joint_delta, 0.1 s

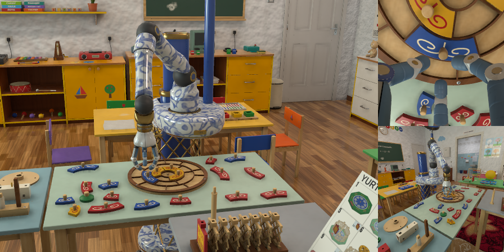R joints 50 46 23 106 -31 35 -3, 422 -241 814, 0 0 -100, 100 -8 0, 32, tips 0 -24 146, 21 12 147, -21 12 146. Torso joints 532. Base. Camera 1965 -417 1480, -93 21 -31, 22 98 1

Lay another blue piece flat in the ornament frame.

R491511462456554513615501t500500500i500500500m500500500 B500500500
